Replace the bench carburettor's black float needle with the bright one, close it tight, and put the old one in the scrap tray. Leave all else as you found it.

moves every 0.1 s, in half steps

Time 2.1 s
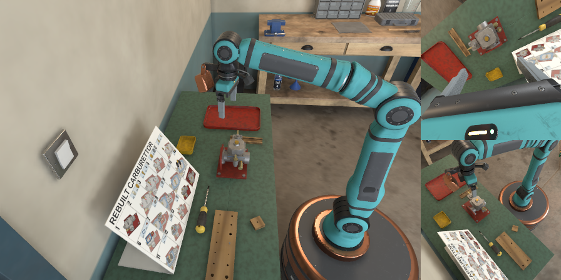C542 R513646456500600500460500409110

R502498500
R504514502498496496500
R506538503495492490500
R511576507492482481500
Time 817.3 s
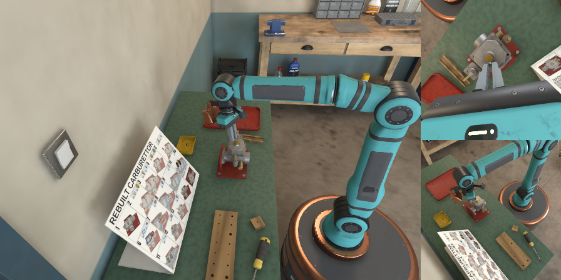C542 R519686456516598488439500421008

R504496500500500498496
hold
hold
R502498500500500500509
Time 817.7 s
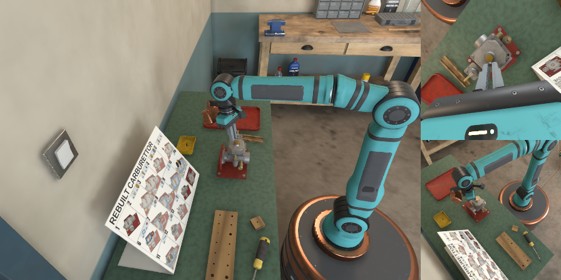C542 R519685456517598487439500421008

hold
hold
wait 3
R496494498500490500500
R491492495500478500500
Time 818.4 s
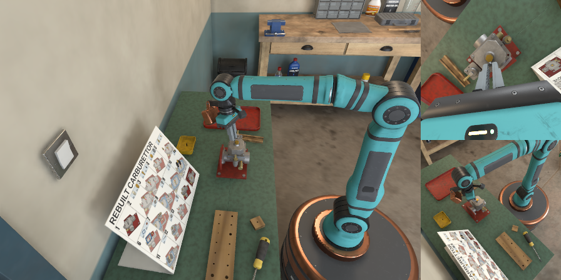C542 R518685456517598488441500419008

R484490486500458500500
R484492478500442500500
R485492471500430500500
R485494469500424500500
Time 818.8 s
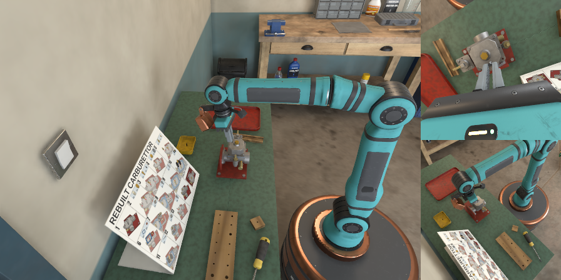C542 R515684453520598495472500404008

R487496471498418500500
R489502471498410500500
R491506473498406500500
R491508475500406502500
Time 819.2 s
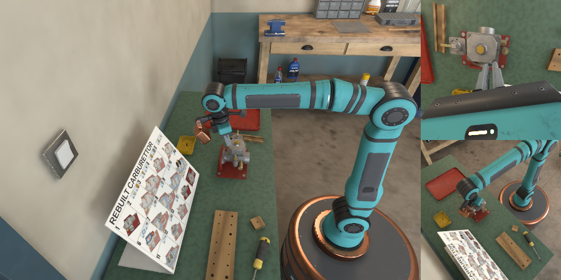C542 R513685448521598504518500402008

R493514477500416502500
R494520483500432500500
R499530488500458500500
R500532496500480500500
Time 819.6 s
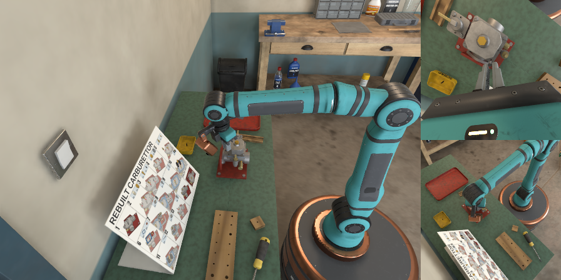C542 R512689445517598513560500420008

R502522500
hold
R502500500
hold
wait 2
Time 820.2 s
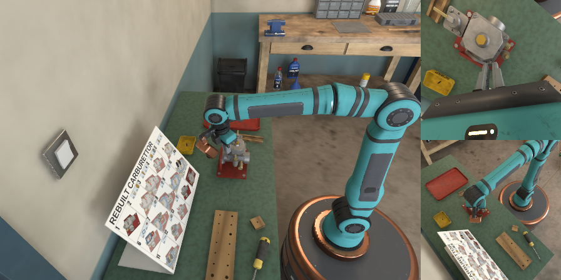C542 R512691444517598513560500420008

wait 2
R502500500
R502504500498500502500
R502506500
R502506502496500504500
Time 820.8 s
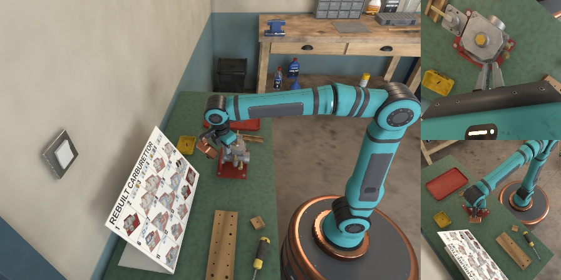C542 R512692444516598512560500420008

R502506502
R502506500496500504500
R502504500
hold
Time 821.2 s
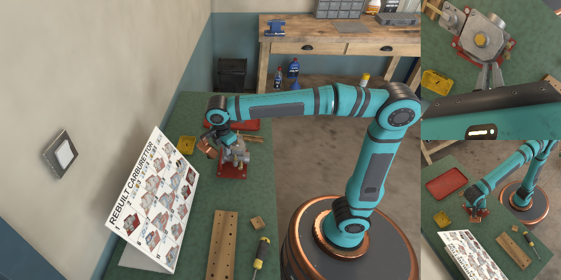C542 R512694445514598510560500420008

hold
R502498500
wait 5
R502500500
R504500500
hold
hold
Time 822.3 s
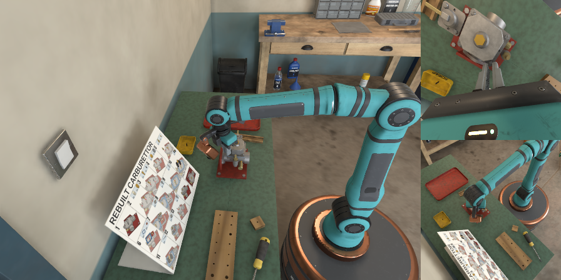C542 R512694444514599510560500420008

R502498502
hold
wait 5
R502498500
R502500500
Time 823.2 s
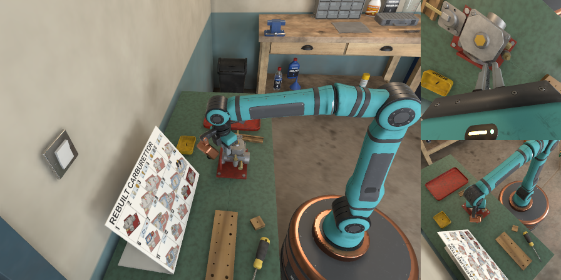C542 R512694445514599510560500420008

R502502500
R502502500
R502502500
hold
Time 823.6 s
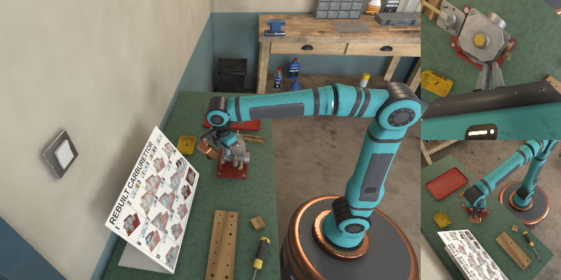C542 R512695445514599510560500420008

R502502500
R502502500
R502502500
R502502500
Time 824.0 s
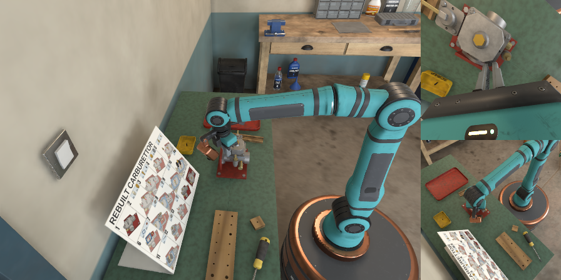C542 R512696445514599510560500420008

hold
R502502500
hold
R504502500
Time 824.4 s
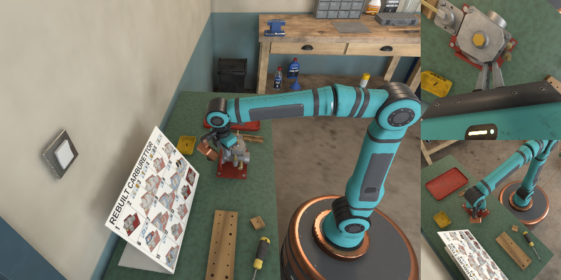C542 R512696444514599510560500420008

hold
hold
hold
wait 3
R502498500498500502510
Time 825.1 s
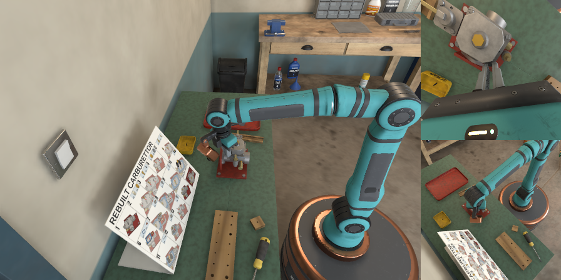C542 R512696444514599510560500420008

R502498500498500502506
hold
R502498502500500500500
R502496502
R502492502
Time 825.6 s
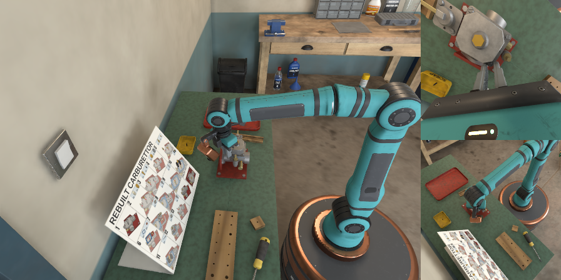C542 R512697445513599510560500420014

R502484500
R502474500
R502472500
hold
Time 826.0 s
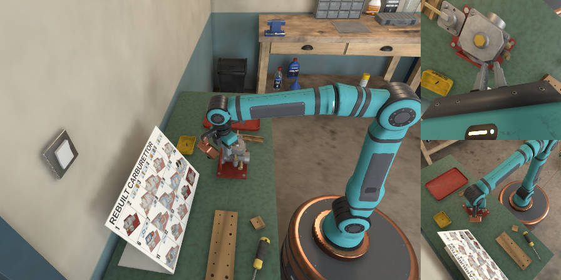C542 R512693444513599510560500420014

hold
hold
R502476500
R502456502502504500500
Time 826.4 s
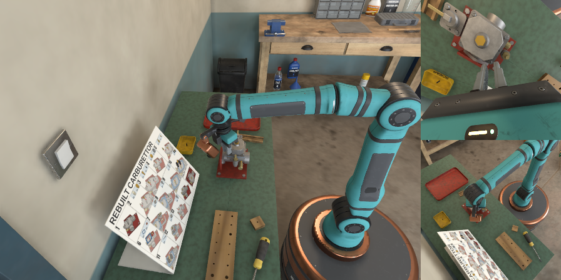C542 R512692445513599510560500420014

R508444515504520496500
R511450531505542491500
R517468544506562485500
R520480552506574483540
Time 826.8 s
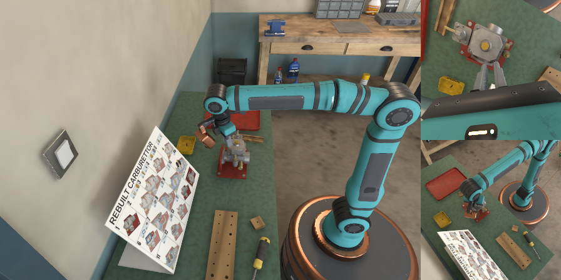C542 R513684449519598509543500410014

R522490552506580481540
R520492552504578481540
R517494542502566486540
R513496531501548488540
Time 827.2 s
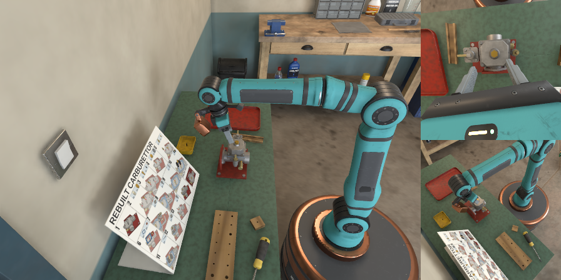C542 R516682457531595499498500400075

R510496517499528494535
hold
hold
hold
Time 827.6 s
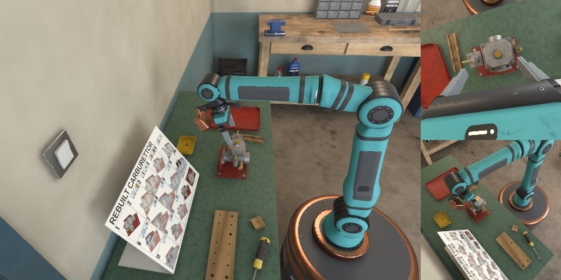C542 R517682460534594495486500401110

hold
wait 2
R507500473501488508460
R512502440502476516460
R521504393503460530460
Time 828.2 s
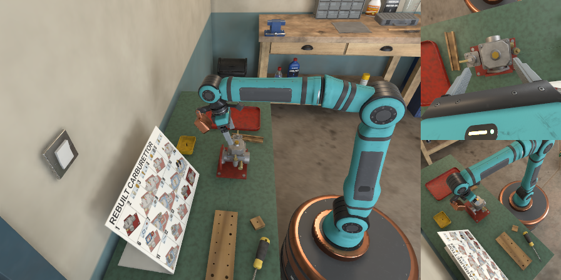C542 R517683456531595497492500400082

R527504360500450540470
R529508338495444547500
R530508332491442547500
R528512332485442546500
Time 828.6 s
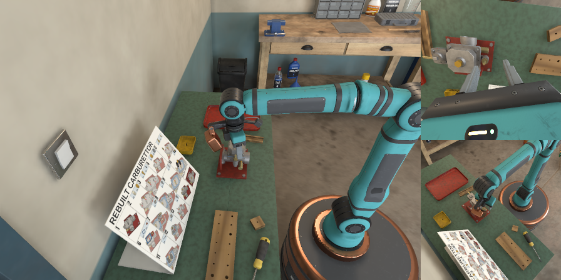C542 R522684430507600502523501403052

R528514330481442546500
R530518330477442545500
R530522330474442543500
R530528332470442539500
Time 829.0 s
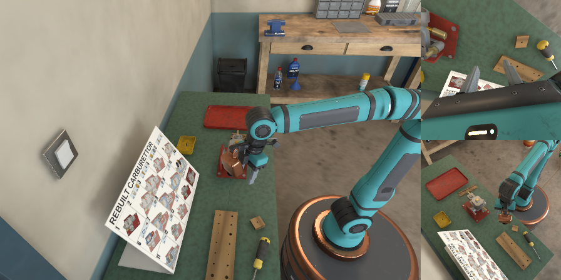C542 R527687401482598489555501417052

R530532332466442536500
R532534332463442532500
R532536332461442530500
R531542340459446527500
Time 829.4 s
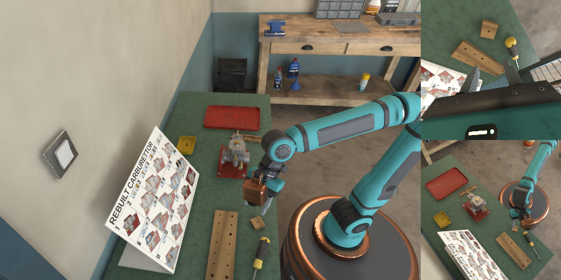C542 R532694372472588462581501441052

R529546354456450523500
R521550397462466518500
R512546442471480513500
R506532481483494508500
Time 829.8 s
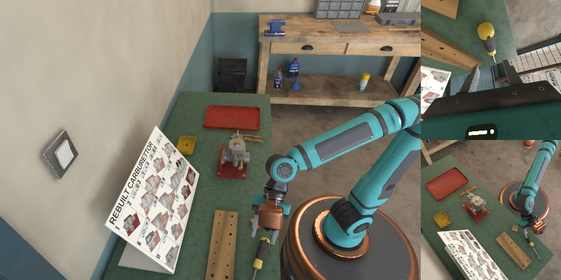C542 R536702352473574438592500461052

R502514496490498503500
hold
hold
hold
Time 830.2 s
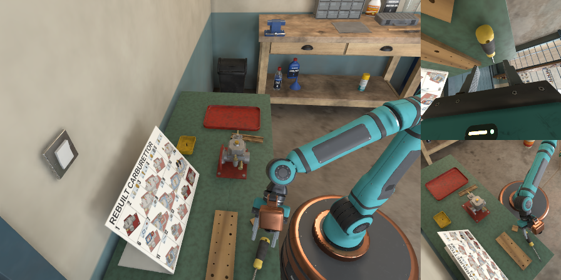C542 R536704351473571435592500462052

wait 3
R506520503
R509540507500502500500
R511562509
R509566509500504500500
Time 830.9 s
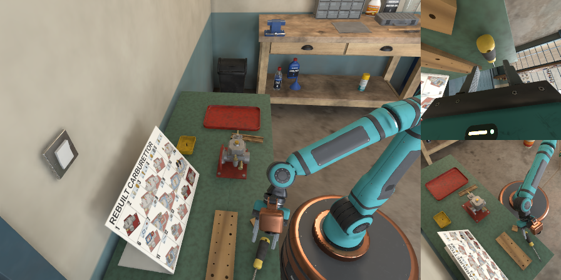C542 R537710352473571435592500461052

R509560507
R504546504
R504526502
R502510500500500500460
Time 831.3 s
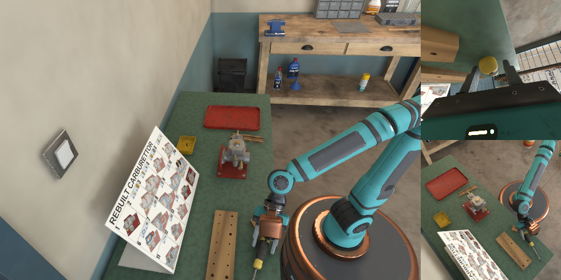C542 R537719353472571435592500460052

R502500500500500500460
R502498500500500500460
R502498500500500500490
R502498500500500500490
R502498500500500500490
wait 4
R502468502
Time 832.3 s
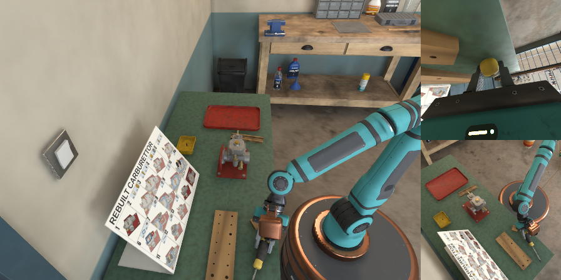C542 R537720353472571435592499460032

R507438505502502500500
R523406530506510497500
R545396560512522495500
R568410591519536490500
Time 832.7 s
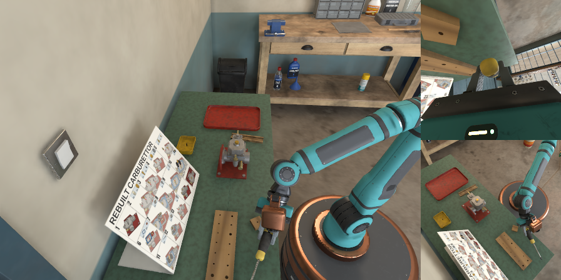C542 R540707357470573439589499455032

R582432610523544488500
R585452618524550483500
R581458616524552481500
R574460613524552477500
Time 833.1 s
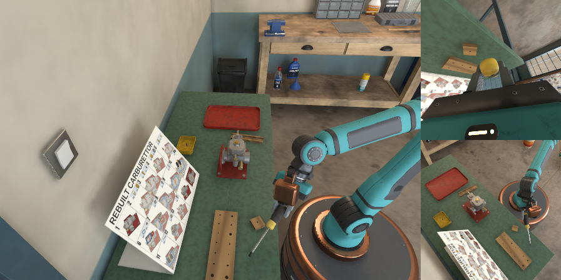C542 R554697377463583459574499432032

R568462607524552475500
R559462604521552474500
R553462603519552474500
R545464600515552472500
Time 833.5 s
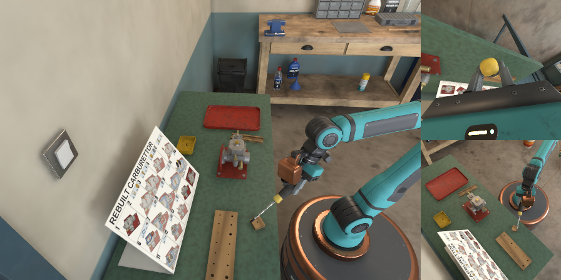C542 R565690395467592481549499413032

R537464601513552470500
R527466600511552469500
R519466603511552469500
R511468605507550467500
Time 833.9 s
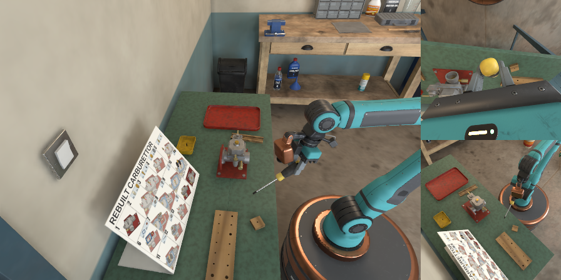C542 R571684413480598495520499402032

R503474606505550467500
R493492599503544472500
R483516586501538476500
R478538557501524486500
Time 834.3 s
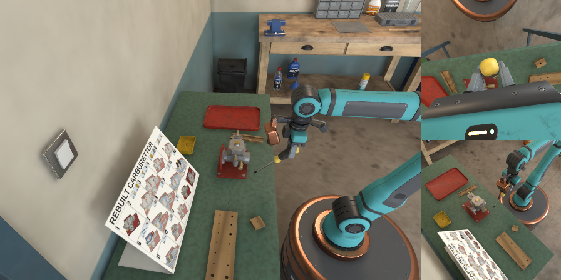C542 R570682430497600500492500400032

R479546528
R487536507502502498500
hold
hold
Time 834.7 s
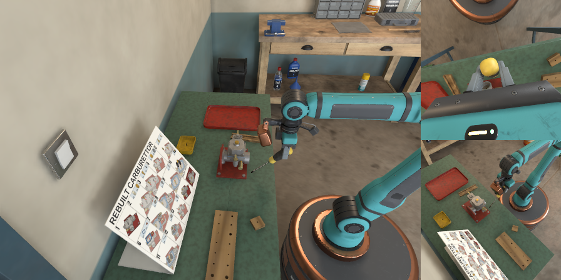C542 R567688434500600500487500401032

hold
R498512500500500500508
R494522501
R482516502
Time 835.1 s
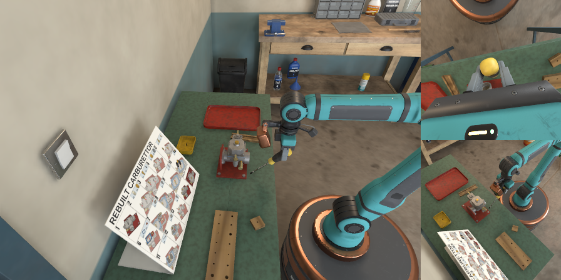C542 R567691434500600501487501401033

R470496503500500500508
R458476504
R450464505
R442456506
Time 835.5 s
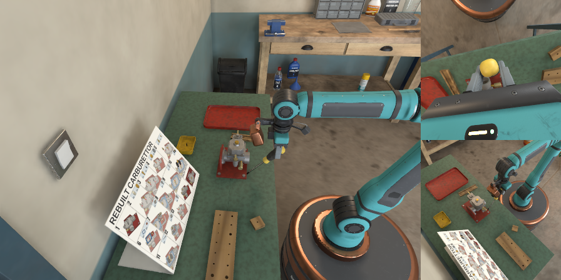C542 R559687435501600501487501401034

R432456507
R427460510
R423464510
R425472510
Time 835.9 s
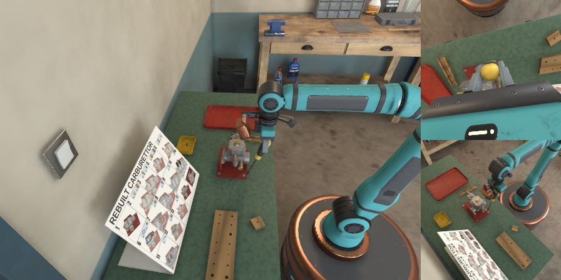C542 R546680437501600500487501401032

R428478508500500502508
R438484507
R448490506
R462494506
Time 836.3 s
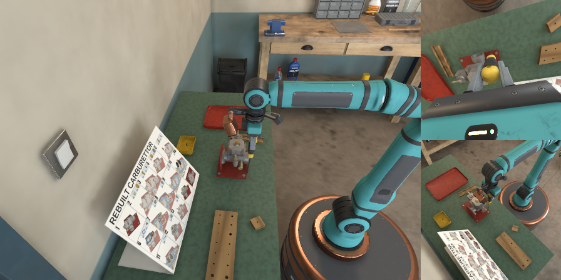C542 R535678438500600500487501401032

R474496505
hold
hold
hold
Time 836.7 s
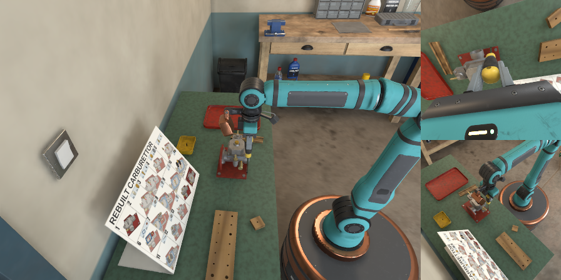C542 R533678438500600500487500401032

hold
R502498500500500500490
hold
R500502500
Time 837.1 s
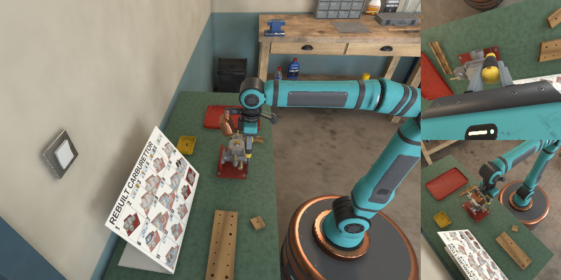C542 R533678438500600500487500401031

R502506500
R502508500
hold
hold
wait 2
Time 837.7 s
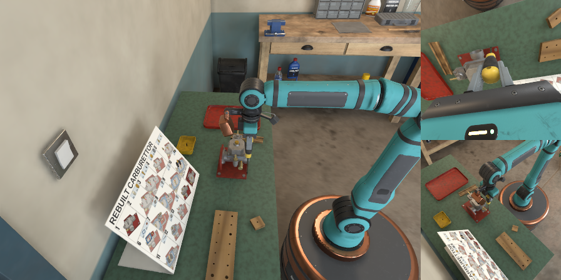C542 R533679438500600500487500401031

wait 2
R504494498
R506480497500494500500
R508458499500458500500
R510436499500418500500
R508426501500388500500
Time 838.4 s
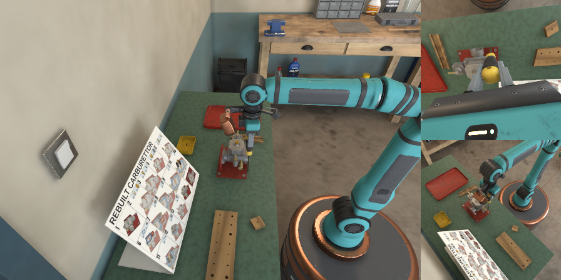C542 R533673438500600501508500400031

R504424504500378500500
R503424506498378500500
R501426506498376498500
R503424506500376498500
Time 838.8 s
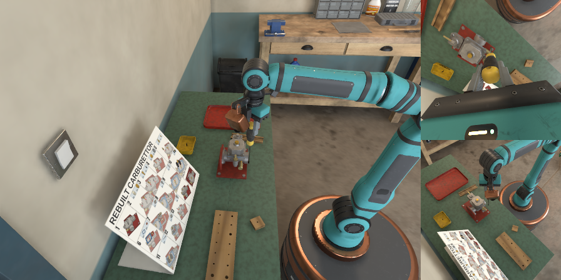C542 R534660439500600500573500431031

R499428506500376500500
R484446516500378500500
R467470526500384500500
R465496526500418498500
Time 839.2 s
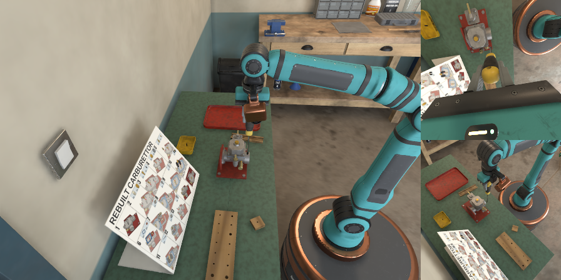C542 R531650441500600500600500498031

R477506514
R494506503500488500500
hold
hold
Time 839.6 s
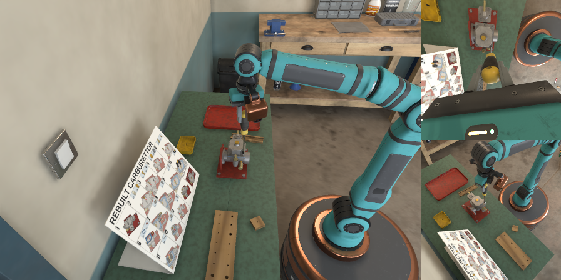C542 R528652443500600500599500517031

hold
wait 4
R504502500
R504506500
R504506502
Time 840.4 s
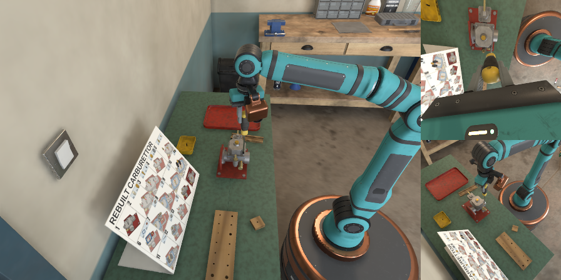C542 R528652443500600500599500517031

hold
hold
R502502500
hold
R502500500
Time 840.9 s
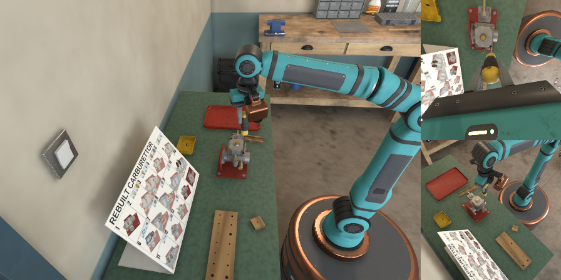C542 R528653443500600500599500517031

R502496500
R502492502
R502496502
R502502500
